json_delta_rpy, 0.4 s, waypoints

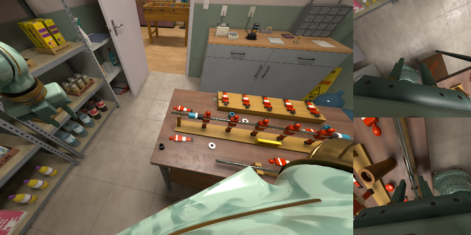R -26 -612 47, 16 -11 -98, -81 55 -19, 34. L 500 218 213, 19 6 -98, 32 -95 0, 42. Base. Head -23 50. Camera 126 -30 521, 59 -25 -77, -39 -92 0

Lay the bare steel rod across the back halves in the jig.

{"right": {"position": {"x": -0.7, "y": -0.2, "z": -4.6}, "rotation": {"roll": -0.1, "pitch": 0.1, "yaw": 0.0}}, "left": {"position": {"x": -0.2, "y": 0.1, "z": 0.0}, "grip": 0.39}, "base": {"forward": 0.1, "left": 0.1, "turn_left": 0.0}}
